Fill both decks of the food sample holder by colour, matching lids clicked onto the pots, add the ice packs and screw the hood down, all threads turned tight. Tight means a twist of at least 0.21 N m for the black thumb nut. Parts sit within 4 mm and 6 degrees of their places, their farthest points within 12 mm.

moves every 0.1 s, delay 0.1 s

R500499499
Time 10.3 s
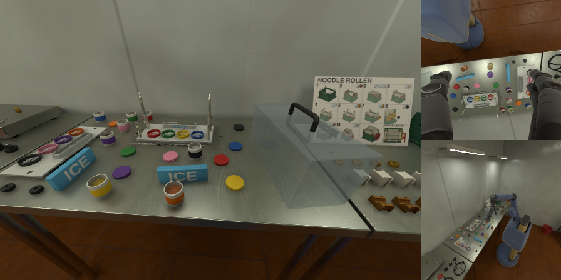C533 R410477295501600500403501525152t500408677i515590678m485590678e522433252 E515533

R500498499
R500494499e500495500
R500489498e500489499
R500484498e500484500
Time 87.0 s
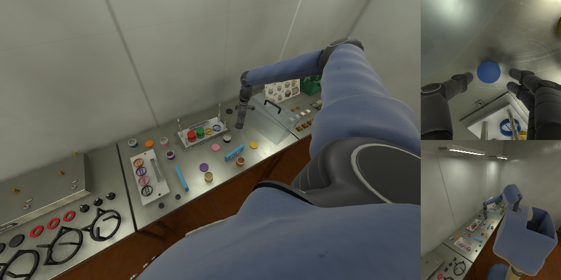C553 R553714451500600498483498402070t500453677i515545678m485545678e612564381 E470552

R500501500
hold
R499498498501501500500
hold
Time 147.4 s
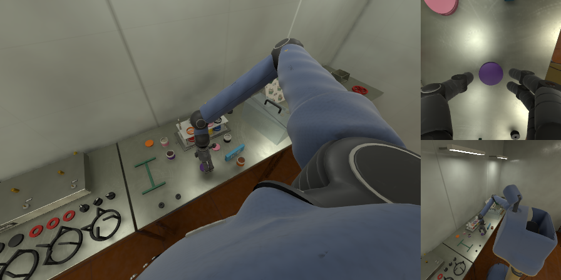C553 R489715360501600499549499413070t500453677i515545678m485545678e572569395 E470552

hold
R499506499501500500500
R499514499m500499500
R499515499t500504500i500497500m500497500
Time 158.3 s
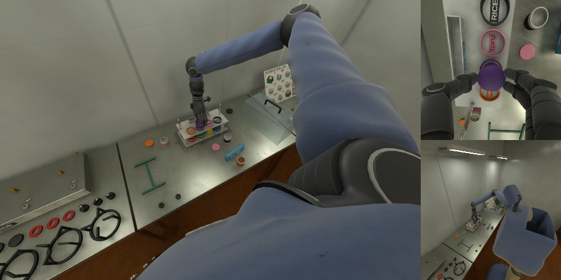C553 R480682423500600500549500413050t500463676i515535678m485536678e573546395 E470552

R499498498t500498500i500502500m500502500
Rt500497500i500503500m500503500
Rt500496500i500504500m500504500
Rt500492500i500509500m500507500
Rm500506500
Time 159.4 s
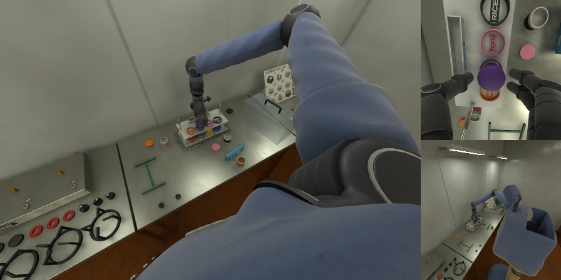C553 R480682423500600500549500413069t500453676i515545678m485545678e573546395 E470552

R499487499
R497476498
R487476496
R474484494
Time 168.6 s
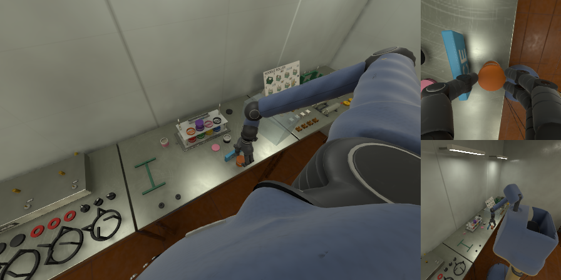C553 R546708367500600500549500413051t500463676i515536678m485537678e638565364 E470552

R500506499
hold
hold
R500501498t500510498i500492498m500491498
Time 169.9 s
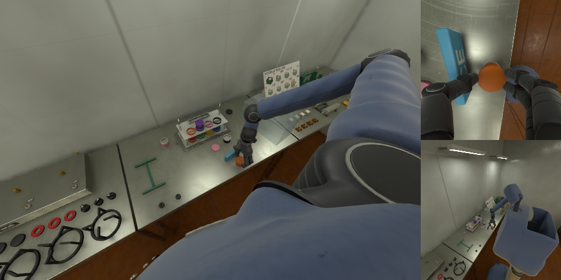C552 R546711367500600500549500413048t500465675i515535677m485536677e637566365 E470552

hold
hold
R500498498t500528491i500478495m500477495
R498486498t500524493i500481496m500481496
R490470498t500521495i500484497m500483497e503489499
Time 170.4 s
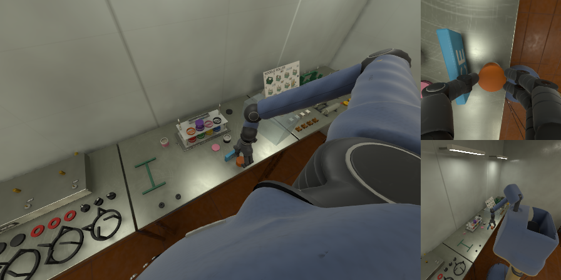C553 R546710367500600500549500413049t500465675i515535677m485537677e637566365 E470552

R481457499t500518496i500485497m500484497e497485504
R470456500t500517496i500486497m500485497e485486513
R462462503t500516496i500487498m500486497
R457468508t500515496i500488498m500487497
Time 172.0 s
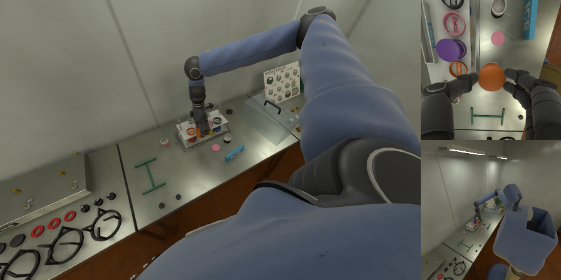C553 R482669394501600499549499413050t500464676i515535678m485537678e584547393 E470552

R465498536e466500507
R470507535e467503506
R476515532
R486519520
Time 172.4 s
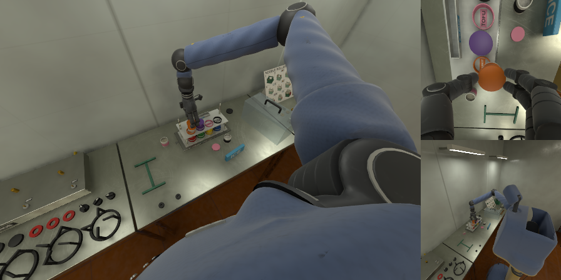C553 R468669410501600499549499413050t500464676i515535678m485537678e569545396 E470552

R495518508
R500510501
hold
hold
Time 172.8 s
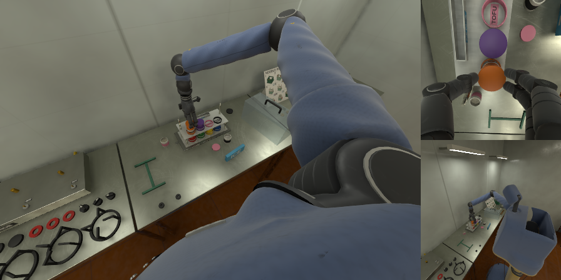C553 R465676414500600500549500413050t500464676i515535678m485537678e564550397 E470552

hold
hold
hold
hold
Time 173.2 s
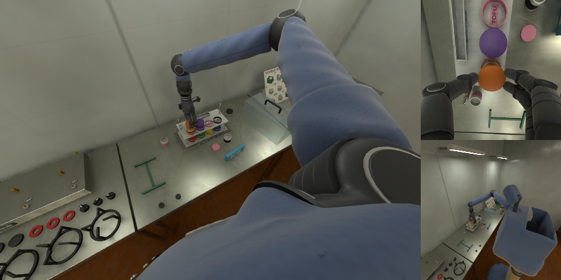C553 R465676414500600500549500413050t500464676i515535678m485537678e564550397 E470552

R500500498
R500506499
R500512500
R499514499
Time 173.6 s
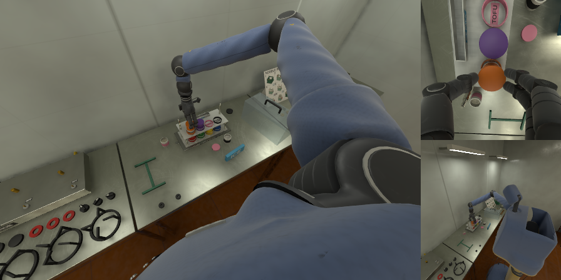C553 R465678415500600500549500413050t500464676i515535678m485537678e564551397 E470552

R499512498
R500507498
hold
hold
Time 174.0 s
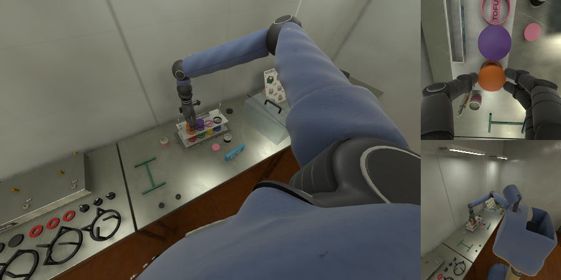C553 R465682415500600500549500413050t500464676i515535678m485537678e563554397 E470552

hold
R500499499t500507499i500495499m500494499
R500498498t500499500i500499500m500499500
R500498498500500500500t500498500i500501500m500501500
Rt500498500i500503500m500503500
Rt500497500i500504500m500504500
Rt500492500i500508500m500508500
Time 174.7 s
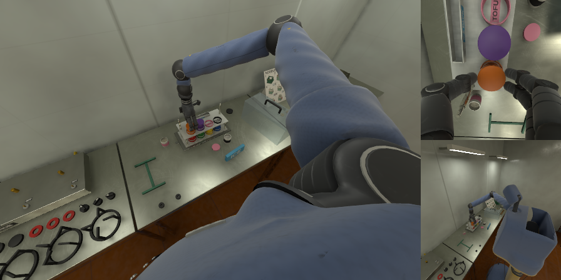C553 R465682415500600500549500413055t500461677i515538678m485539678e563554397 E470552

Rt500492500i500507500m500506500
hold
Rt500498500
R500497499
R500488499i500501500
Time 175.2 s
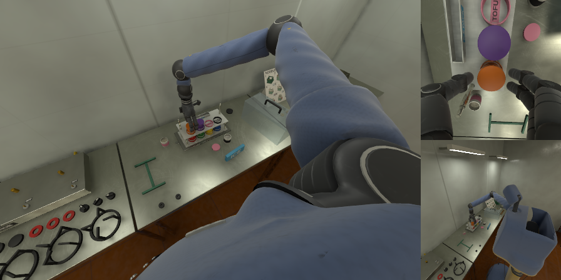C553 R465682415500600500549500413069t500453677i515545678m485545678e563554397 E470552

R501478498
R510474494500501500500
R522477489500503500500
R536483486500505500500e535490493
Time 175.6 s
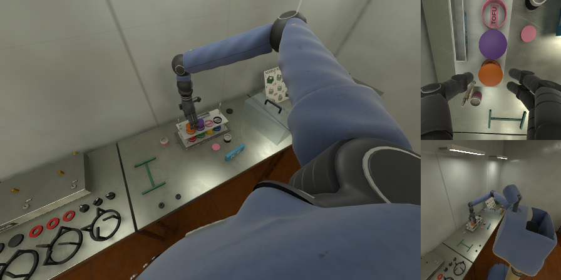C553 R466676414500600500549500413070t500453677i515545678m485545678e567550396 E470552

R544490483500506499500e541496491
R547499481499506499500e545503489
R545507481499507500500e545508487
R542516483500508500500e541511487
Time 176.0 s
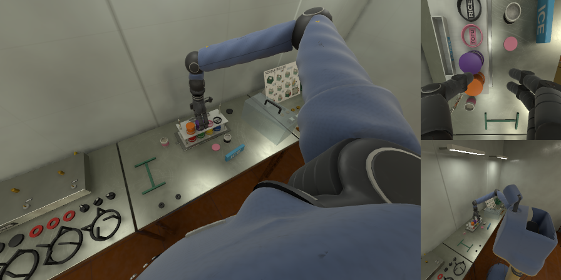C553 R485671408500600500542500409070t500453677i515545678m485545678e585548393 E470552

R538526484500508499500e533517489
R531535487499507499500e523519492
R523542489499507500500e515521494
R516546492500507500500
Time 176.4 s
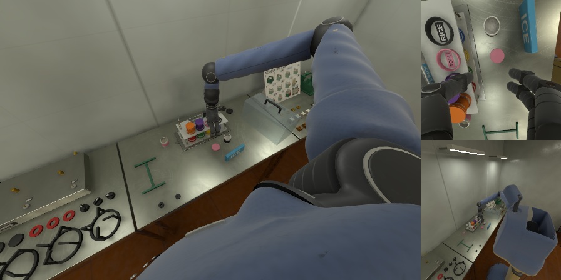C553 R501682402500600500531500405070t500453677i515545678m485545678e599554388 E470552

R512547494501507500500
R508544496501506500500
R504541497500505500500
R502533498500504500500e494518501
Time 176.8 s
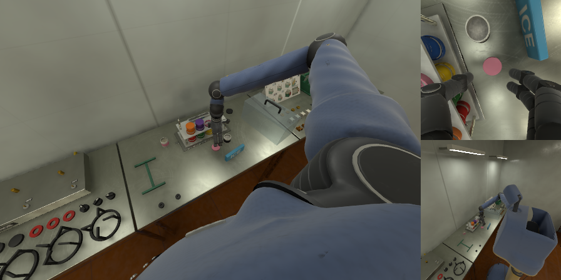C553 R507703399500600499521499402070t500453677i515545678m485545678e600564387 E470552

R500525497e495513501
R499512498501501501500e498507500
hold
hold
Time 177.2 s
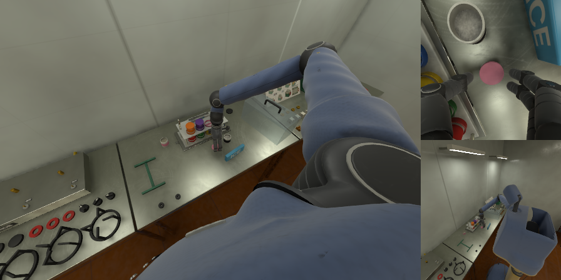C553 R507715399500600499517499401070t500453677i515545678m485545678e597570388 E470552

R500498499
R500500499
R500506499
R500512499t500501500m500499500
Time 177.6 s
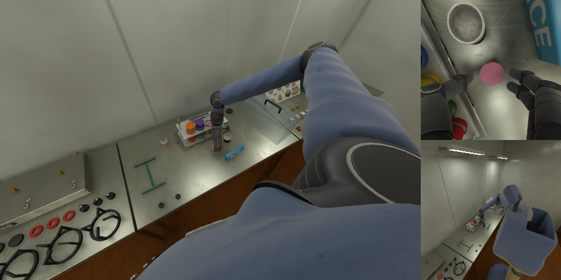C553 R507715399500600500517500401070t500453677i515545678m485545678e598570388 E470552

R501513499t500504500i500497500m500497500
R501509498t500501500i500499500m500499500
R500504498t500505500i500496500m500496500
Rt500499500i500499500m500500499
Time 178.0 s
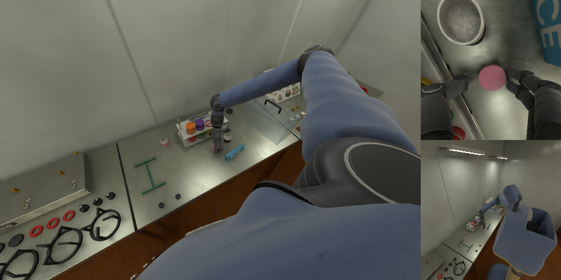C553 R508720399500600499517499401066t500455677i515544678m485544678e597573388 E470552

Rm500501500
Rt500498500i500501500m500501500
hold
R500500499
R500501499
hold
Ri500501501
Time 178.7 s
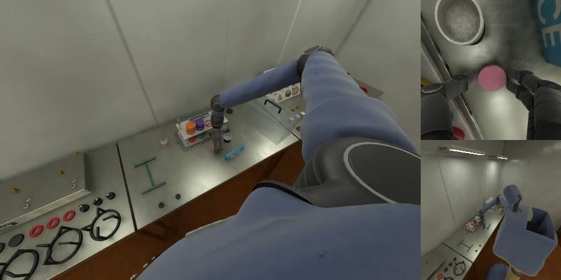C553 R508720400500600500517500401066t500455677i515543678m485544678e597573388 E470552

hold
Ri500502501
Rt500504500i500497500m500496500
Rt500505500i500495500m500495500
R500500498
Rt500505500i500495500m500495500
Rt500505500i500495500m500495500
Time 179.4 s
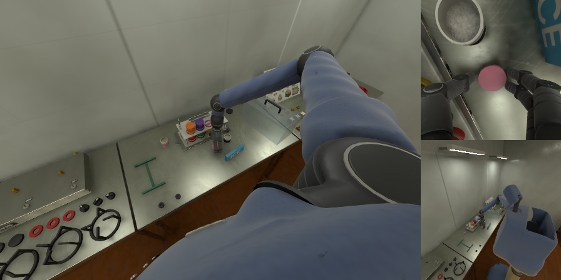C553 R508720400500600500517500401060t500458677i515541678m485540678e597573388 E470552

Rt500505500i500495500m500495500
Rt500505500i500495500m500495500
Rt500500499i500495500m500501500
Ri500499500m500501500
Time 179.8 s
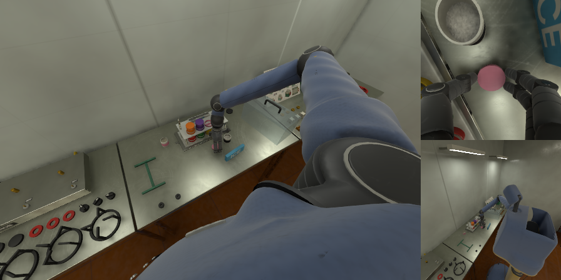C553 R508720400500600500517500401053t500461677i515536678m485537678e597573388 E470552

Rt500504499i500499499m500498499
Rt500508499i500497499m500495499
R500498498t500510499i500495499m500493499
R498489495
R494480491i500494499
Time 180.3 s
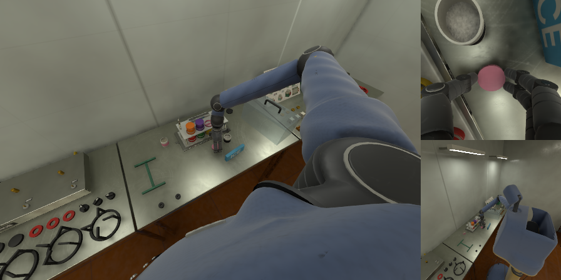C553 R508720399500600500517500401051t500463676i515536678m485537678e597573388 E470552

R483475481500499500500e492490504
R472475471
R462477468500498499500
R457480470500497499500
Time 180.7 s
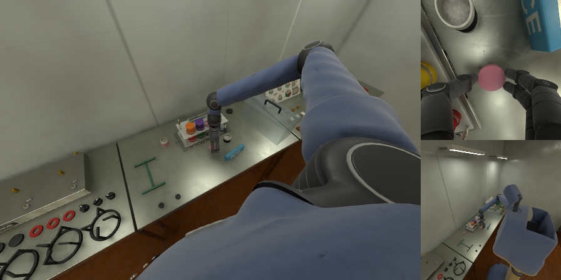C553 R501712392499600500518500402051t500463677i515535678m485537678e594569389 E470552

R453482474500497500500e460498512
R452484478500498500500e456495512
R451484483499498500500
R448484487499497500500
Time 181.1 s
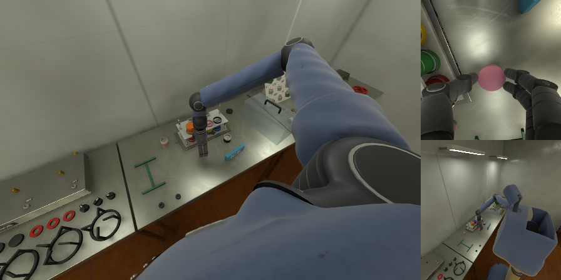C553 R482704381500600500521500402051t500463677i515535678m485537678e577568394 E470552

R447485494500497500500
R447486499500497500500e450497505
R448488506500497500500e451496503
R448488511500497500500e453496501
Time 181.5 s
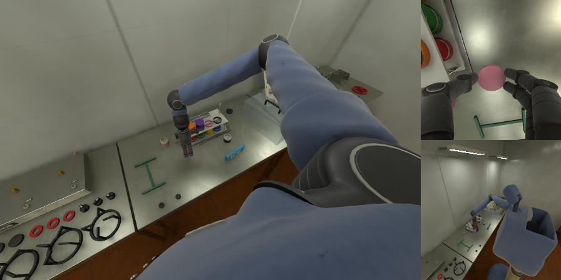C553 R460698378500600500526499403051t500463677i515535678m485537678e555567398 E470552

R450490516500497501500e459496500
R452492521501497501500
R455494527501498500500
R457494532501498500500
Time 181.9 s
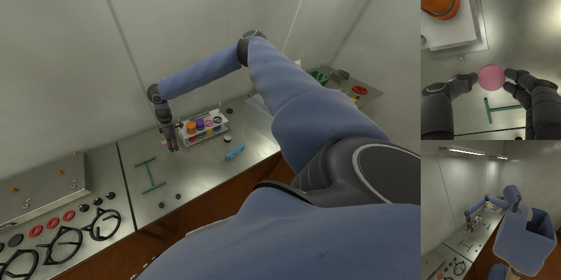C553 R438694385500600499530499405051t500463677i515535678m485537678e536564398 E470552

R462500535501498501500
R469504535501498501500e468504495
R479508528
R488510519
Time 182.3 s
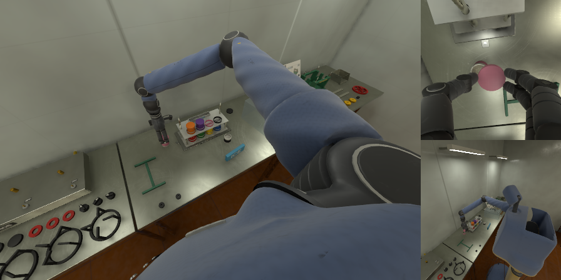C553 R422694400501600499533499406051t500463677i515535678m485537678e520564395 E470552

R496507508
hold
hold
hold
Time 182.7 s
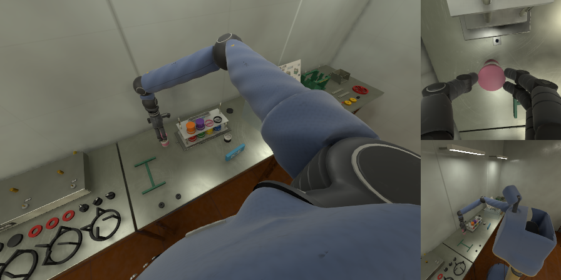C553 R418697405500600499533499406051t500463677i515535678m485537678e517565394 E470552

R500507498
R499515497
R499518497
R500515498
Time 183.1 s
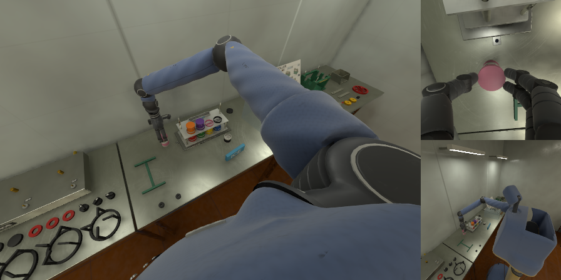C553 R418700405500600500533500406051t500463677i515535678m485537678e516568394 E470552

R501507499
R500501498
R500498498
hold
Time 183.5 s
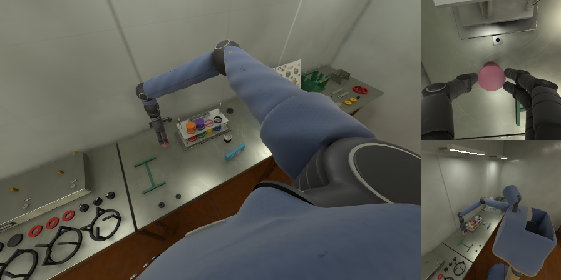C553 R418704405500600500533500406051t500463677i515535678m485537678e515570394 E470552

R500499499
R499503499
R499506498
R500507498
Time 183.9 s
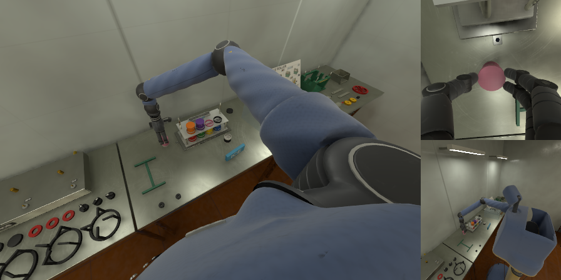C553 R418705405500600500533500406051t500463677i515535678m485537678e515571394 E470552

R500505499
R500502499
hold
hold
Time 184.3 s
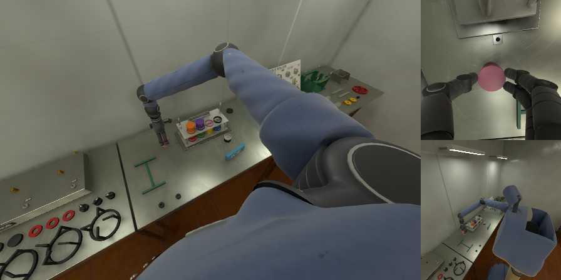C553 R418707405500600500533500406051t500463677i515535678m485537678e515572393 E470552

R500502499t500515496i500489498m500487497
R500503498t500526492i500480496m500479495
R500503498t500531489i500476494m500474493
R500503498t500531489
R500505498t500532489i500476493m500474493
R500506498
R500507498t500531489
R500508498
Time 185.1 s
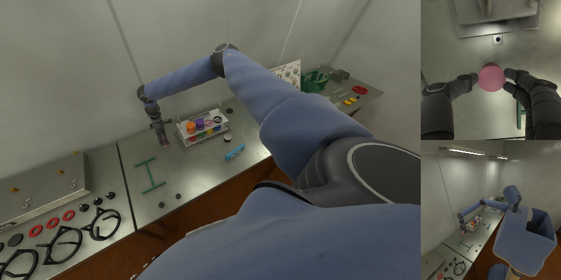C553 R418708406500600500533500406048t500464676i515534677m485536677e514573394 E470552

R500510498
R500510498
R500510498
hold
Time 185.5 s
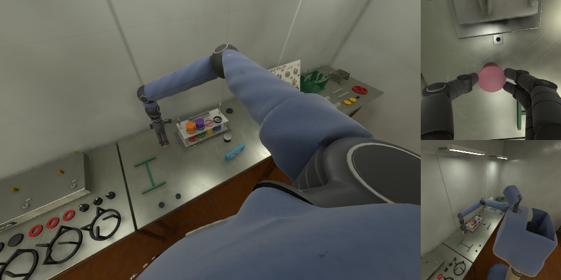C553 R417708406500600500533500406048t500465676i515534677m485536677e514574394 E470552

hold
R500498498t500526492i500480495m500478495
R500484499t500523493i500482496m500481496
R499467504501499500500t500520495i500484497m500483497
R499451511501498500500t500518495i500486497m500484497e502470504
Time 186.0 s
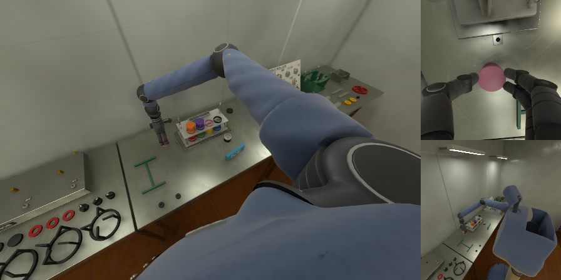C553 R418706406500600499533499406049t500465676i515535677m485536678e515572393 E470552

R502450520500498500500t500517496i500487497m500485497e502469503
R506454528500498500500t500516496m500486497
R513462535500498500500i500488497m500487497
R519469538500498500500t500515496
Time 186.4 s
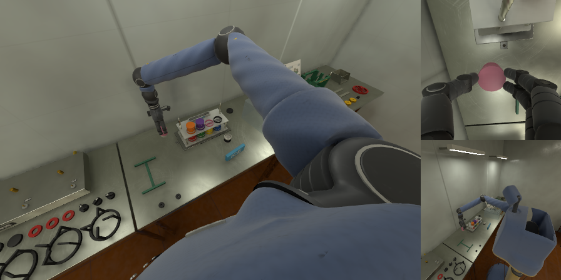C553 R419687414500600500536500407049t500464676i515535678m485536678e518559395 E470552

R527474539500498499500i500489498
R532478535500497499500
R538481530500497500500t500514497m500488498
R542483527500498500500e529490503
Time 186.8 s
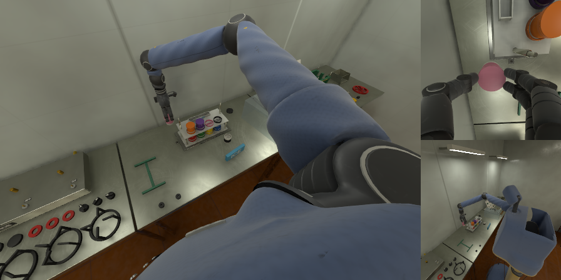C553 R430675431500600499539499408049t500464676i515535678m485536678e527552396 E470552

R546486523500498500500e530488502
R547488518501497500500e533492502
R550490514501497499500e538495500
R552493510500498499500e540495499
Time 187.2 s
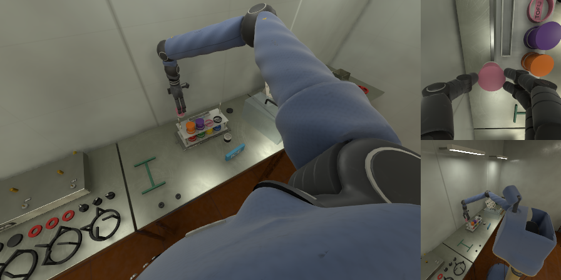C553 R449670442500600500543500410050t500463676i515535678m485536678e543547398 E470552

R552496502500498499500
R551493498500498500500
R552498490500498500500
R550500484500498500500
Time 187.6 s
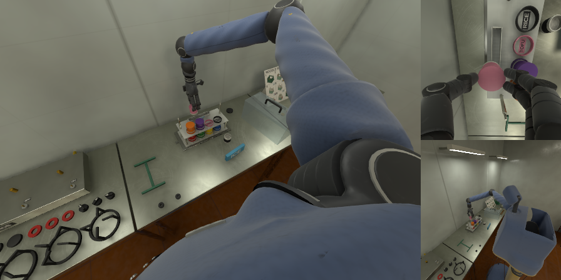C553 R472668444500600500546500411050t500463676i515535678m485536678e563543396 E470552

R544504477499498499500
R538509473499498499500e535504492
R525513476
R513513482
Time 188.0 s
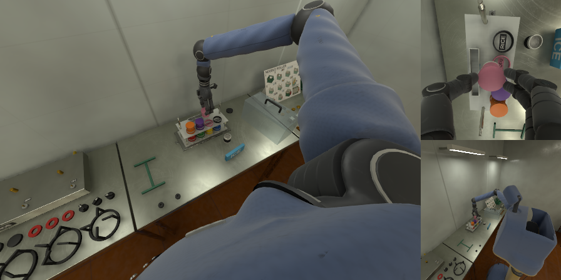C553 R491670436500600500549500413050t500463676i515535678m485536678e582544393 E470552

R504508490
hold
hold
hold
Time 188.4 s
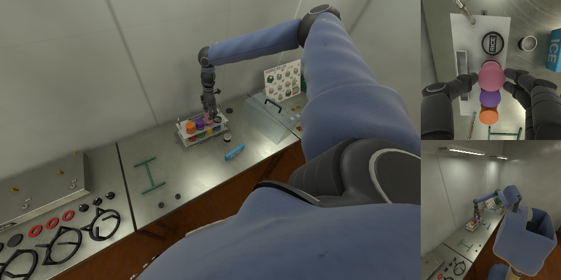C553 R495675432500600500549500413050t500463676i515535678m485536678e586546392 E470552

R500505498
R500512497
R500515498
R500512499
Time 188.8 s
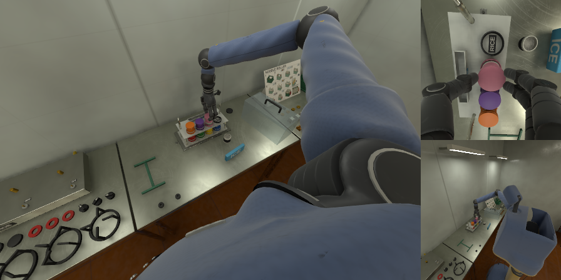C553 R495677432500600499549499413050t500463676i515535678m485536678e586547392 E470552

R500506499
hold
hold
R500499498t500511497i500492498m500491498
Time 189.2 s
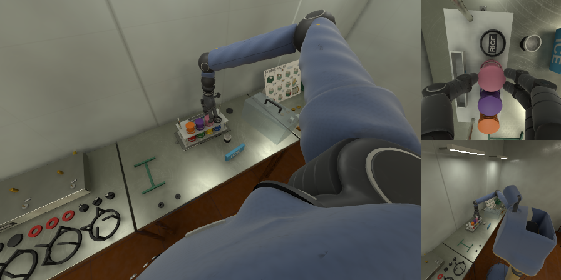C553 R495681432500600499549499413050t500463676i515535678m485536678e585549392 E470552

R500498498t500504499i500497499m500497499
Rt500499500i500501500m500501500
Rt500498500i500502500m500502500
Rt500497500i500503500m500503500
Rt500496500i500504500m500504500
Rt500492500i500509500m500508500
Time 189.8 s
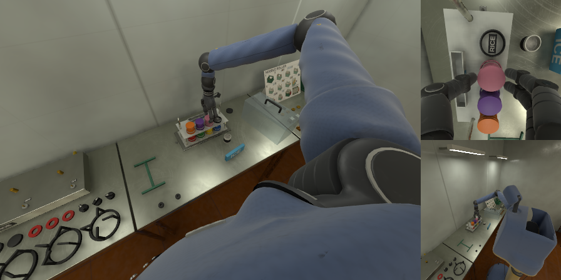C553 R495681432500600500549499413056t500460676i515537678m485539678e585549392 E470552

Rm500506500
Rt500496500
R499496499
R499487498
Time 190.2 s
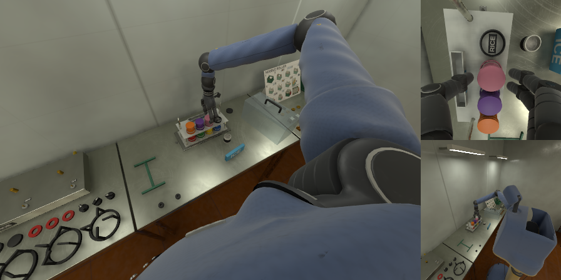C553 R495681432500600500549499413069t500453676i515545678m485545678e585549392 E470552

R502478498
R515477498e517489494
R529483497500502500500e525491491
R543492501500504500500
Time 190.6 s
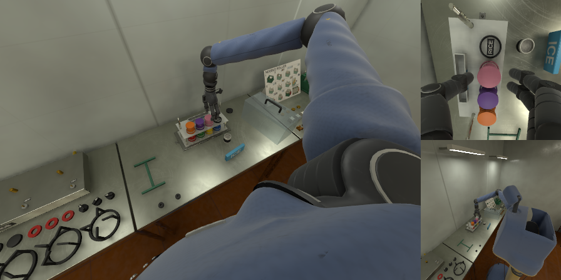C553 R498674431500600500549500413069t500453676i515545678m485545678e590545391 E470552

R550499506500504500500
R552506512500504500500
R549509518500505500500
R545513525500506499500e515507493
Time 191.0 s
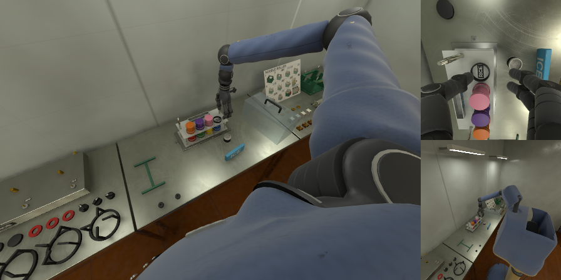C553 R520674436499600500543500410070t500453676i515545678m485545678e605546385 E470552

R540515530500506499500e507507497
R534517535500506500500e499511501
R529519538501506500500e491511505
R523520542501506499500
